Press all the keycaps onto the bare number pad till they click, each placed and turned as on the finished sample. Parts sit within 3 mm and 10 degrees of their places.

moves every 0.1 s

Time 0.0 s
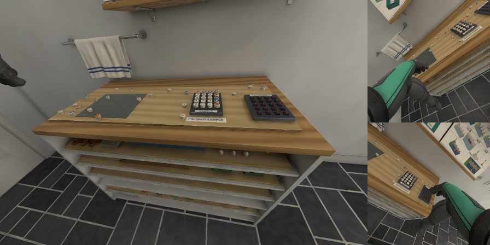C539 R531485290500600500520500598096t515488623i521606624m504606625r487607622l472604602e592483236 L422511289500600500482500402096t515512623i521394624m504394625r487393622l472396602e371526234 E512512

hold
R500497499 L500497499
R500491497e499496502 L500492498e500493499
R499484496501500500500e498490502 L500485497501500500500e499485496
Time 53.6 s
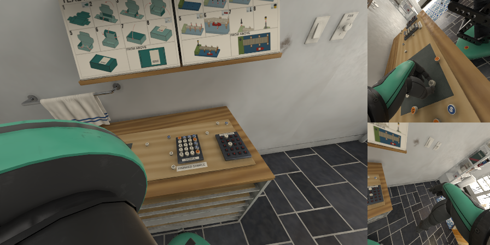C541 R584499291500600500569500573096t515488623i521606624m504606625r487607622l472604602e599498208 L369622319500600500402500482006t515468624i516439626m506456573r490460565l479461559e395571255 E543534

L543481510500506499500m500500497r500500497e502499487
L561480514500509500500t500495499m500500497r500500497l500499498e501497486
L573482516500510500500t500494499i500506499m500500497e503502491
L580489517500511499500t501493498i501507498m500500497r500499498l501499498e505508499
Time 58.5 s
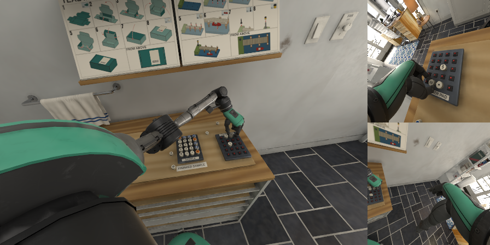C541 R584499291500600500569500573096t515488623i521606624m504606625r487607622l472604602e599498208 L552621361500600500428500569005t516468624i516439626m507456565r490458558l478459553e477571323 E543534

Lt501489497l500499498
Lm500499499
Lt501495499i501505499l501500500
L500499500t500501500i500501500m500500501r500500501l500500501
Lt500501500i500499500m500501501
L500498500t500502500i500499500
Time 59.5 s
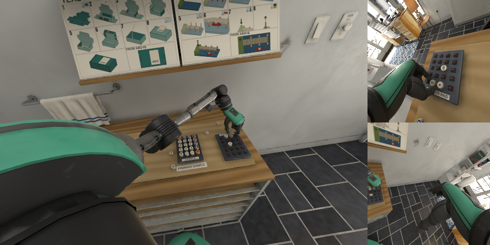C541 R584499291500600500569500573096t515488623i521606624m504606625r487607622l472604602e598498208 L552619361500600500428500569011t515471624i515435626m507456564r490457557l478458552e477571324 E543534

L495492506505500505500m500503504r500501503l500501503
L494495507504500505500t500501500m500501507l501502505
L495501506503500504500r500502504l501501504
L497507503l501501503
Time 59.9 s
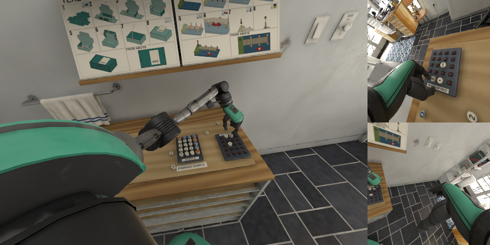C541 R584499291500600500569500573096t515488623i521606624m504606625r487607622l472604602e598498208 L549616364494600506428492569011t515472624i515434626m507458570r490458561l478460556e476569325 E543534

L499513500m499499503r500502503
L500517500r500500502l500500502
L499519500i499498500
L497518501m500500501r500499501
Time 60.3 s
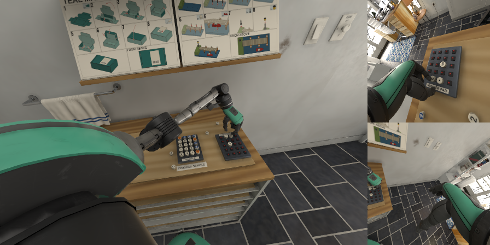C540 R584499291500600500569500573096t515488623i521606624m504606625r487607622l472604602e599498209 L550618364495600506428492569010t515472624i516439624m506457573r490460565l478461559e478570325 E543534

Li499494501r500499501
Li499492502
Li498491503
L496514502i498490503
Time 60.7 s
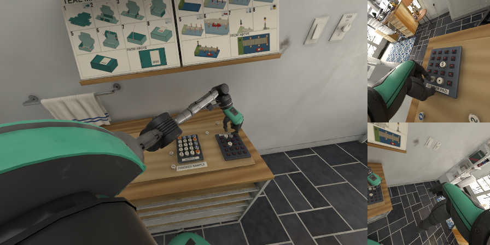C541 R584499291500600500569500573096t515488623i521606624m504606625r487607622l472604602e599498209 L550619364495600506428492569010t515473624i516439623m506457574r490460566l478461560e478570325 E543534

L496506502i498489504
L496499502i498489504
L494497503500497501500i498489503
L489497503500494500500
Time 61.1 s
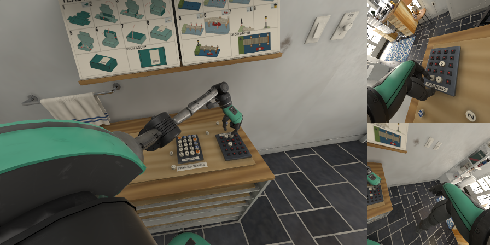C541 R584499291500600500569500573096t515488623i521606624m504606625r487607622l472604602e599498208 L549617364493600506428491568013t515473624i515432626m506457574r490460566l478461560e476570324 E543534

L473494507499484498500
L455492511498475496500
L436491515497464495500i501505499
L425492516497457495500i501507498
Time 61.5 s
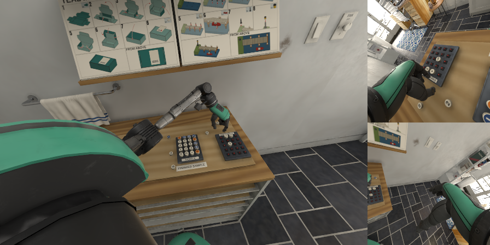C541 R584499291500600500569500573096t515488623i521606624m504606625r487607622l472604602e598498208 L533615368496600502409496542016t515473624i514427627m506457574r490460566l478461560e455576323 E543534

L422495514498455496500
L426497510500456497500
L431498506500457499500i500501500e433499461
L431498505500457500500e448504456
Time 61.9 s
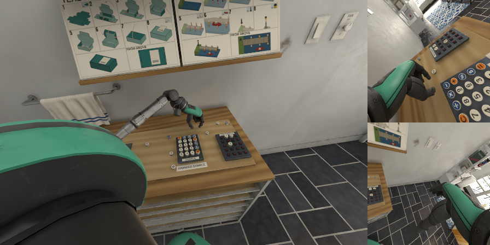C541 R584499291500600500569500573096t515488623i521606624m504606625r487607622l472604602e599498208 L503613374500600500402500482013t515473624i515433625m506457574r490460566l478461560e423576312 E543534

L429501503499456500500e459510450
L426502501499454500500e468512447
L424502498499452500500
L423501496500452501500
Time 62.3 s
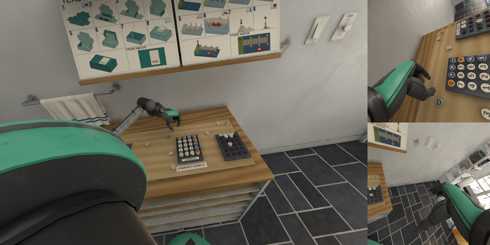C541 R584499291500600500569500573096t515488623i521606624m504606625r487607622l472604602e599498208 L474613375502600500432501427013t515473624i515433625m506457574r490460566l478461560e409581291 E543534

L423502492499452501500
L423502489499451501500
L424503486499451501500
L425503483499451501500
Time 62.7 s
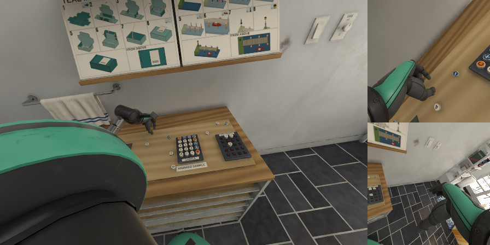C541 R584499291500600500569500573096t515488623i521606624m504606625r487607622l472604602e599498208 L443613371501600501491501400013t515473624i515433625m506457574r490460566l478461560e407587272 E543534

L426503480499451500500
L426503477498451500500
L427503473498451500500
L427503470498451500500e509507489
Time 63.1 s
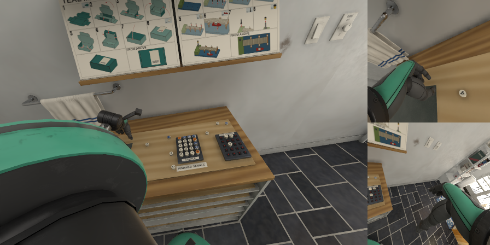C541 R584499291500600500569500573096t515488623i521606624m504606625r487607622l472604602e599498208 L414613363501600501555500416013t515473624i515433625m506457574r490460566l478461560e412592262 E543534

L428504467498451500500e508506493
L429504464498451500500e507505498
L430505460498451500500e507505502
L431505457498451500500e504504505
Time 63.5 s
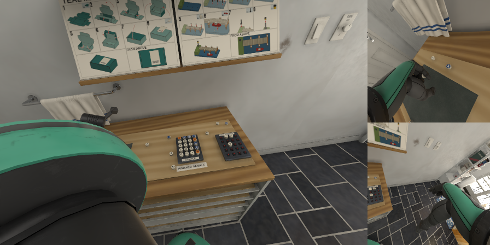C541 R584499291500600500569500573096t515488623i521606624m504606625r487607622l472604602e599498208 L386613349500600501595500468013t515473624i515433625m506457574r490460566l478461560e414593260 E543534

L432507454498451500500e502502508
L433509451499451500500e499500510
L440510453499455499500e497498511
L450512457498462499500e496497511
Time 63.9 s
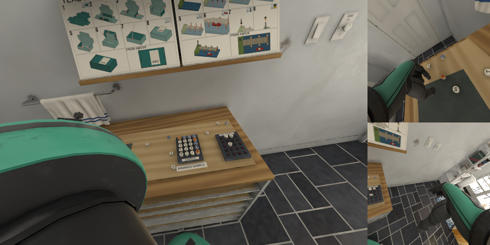C541 R584499291500600500569500573096t515488623i521606624m504606625r487607622l472604602e599498208 L359614331500600502595500532013t515473624i515433625m506457574r490460566l478461560e414593264 E543534

L465510468498473499500e496497509
L480509480498484499500
L493506490499492499500
L499504496
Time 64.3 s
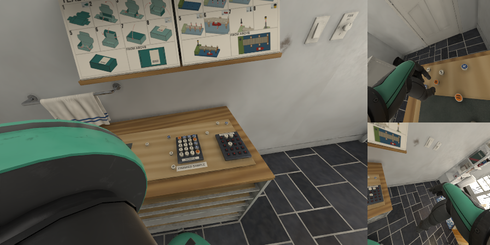C541 R584499291500600500569500573096t515488623i521606624m504606625r487607622l472604602e599498208 L349616322500600501583500556013t515473624i515433625m506457574r490460566l478461560e412592266 E543534

L501503498499499500500
hold
hold
hold
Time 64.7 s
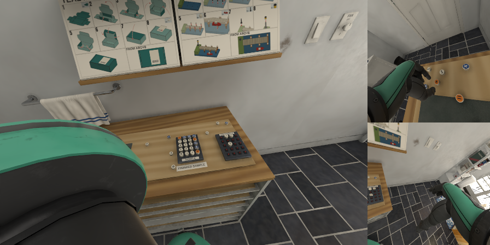C541 R584499291500600500569500573096t515488623i521606624m504606625r487607622l472604602e599498208 L349617322500600500582500557013t515473624i515433625m506457574r490460566l478461560e413592266 E543534

hold
L496508500
L493517499
L493521499
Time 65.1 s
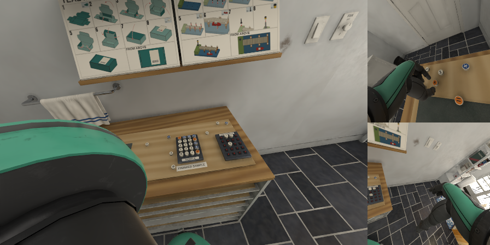C541 R584499291500600500569500573096t515488623i521606624m504606625r487607622l472604602e598498208 L347621322500600500582500557013t515473624i515433625m506457574r490460566l478461560e413592266 E543534

L496519500
L499514500
L500509500
L500504500
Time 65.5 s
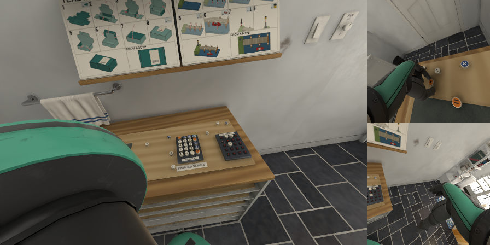C541 R584499291500600500569500573096t515488623i521606624m504606625r487607622l472604602e599498208 L347626321500600500582500557013t515473624i515433625m506457574r490460566l478461560e414593266 E543534

hold
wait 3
L500500499
L500502500
L500503500
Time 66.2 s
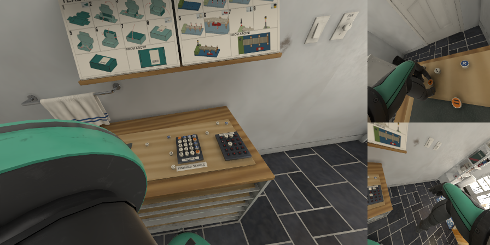C541 R584499291500600500569500573096t515488623i521606624m504606625r487607622l472604602e599498208 L347627322500600500583500556013t515473624i515433625m506457574r490460566l478461560e414593266 E543534

L500504500
L500500500
hold
hold
hold
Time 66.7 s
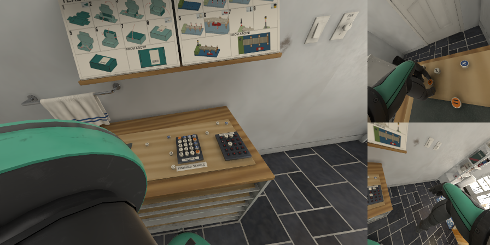C541 R584499291500600500569500573096t515488623i521606624m504606625r487607622l472604602e599498208 L347627322500600500583500557013t515473624i515433625m506457574r490460566l478461560e414594266 E543534

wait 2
L499500498t500497500i500504500
L499501497t500496500i500505500
Li500505500
L500500499t500497500i501505500
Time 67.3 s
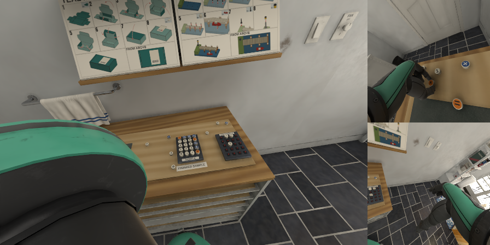C541 R584499291500600500569500573096t515488623i521606624m504606625r487607622l472604602e599498208 L346627321500600500583500556008t515470624i515437626m506457574r490460566l478461560e414594266 E543534

Lt500497500i501506500
Lt500499500i500503499
L500496500t500495499i500507498m500500499r500500499l501500499
L501490501t501491497i501509496m500500497r500500497l501500497
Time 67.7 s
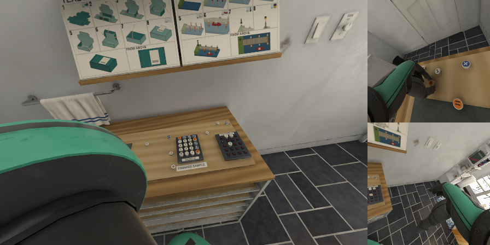C541 R584499291500600500569500573096t515488623i521606624m504606625r487607622l472604602e599498208 L346627321500600500582500557007t515470625i515439626m506457574r490460566l479461560e414593266 E543534

L503487502500503500500t501494498i501505498
L508488505500507500500t500496499i500503499m500500497r500500497l500500497
L521486513500517500500m500500497r500500497l500500498
L535481522500528500500m500500497l500500498
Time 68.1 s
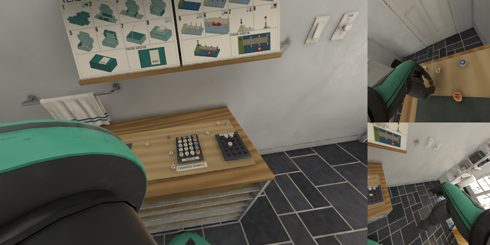C541 R584499291500600500569500573096t515488623i521606624m504606625r487607622l472604602e599498208 L350622323500600500588500547007t515469624i515439625m506456570r490460562l479461556e415594264 E543534

L549480530500539500500m500500497r500499498l500499498e504502478
L558482534500547500500t501495499i501505499e502500476
L564489535500551500500t501494498i501506498m500500498r500499499e502499475
L566495533500552500500t501493498i501507498m500499498r500499498l500499498e502498477
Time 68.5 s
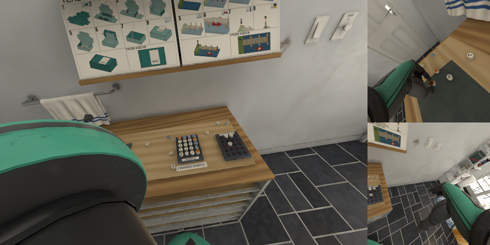C541 R584499291500600500569500573096t515488623i521606624m504606625r487607622l472604602e598498208 L368615334500600500600500498006t515469624i516439625m506456567r490459560l479460554e416594255 E543534

L566499531500553499500t501492498i501508498m500500497e499495479
L566500528500553499500t501490497i501508497m500500497r499499498l500499498e495493483
L566500525500553499500i502509497m500499498r499499498l500499498e492491487
L566500523500553500500t501489497i502510497m500499498e489489493
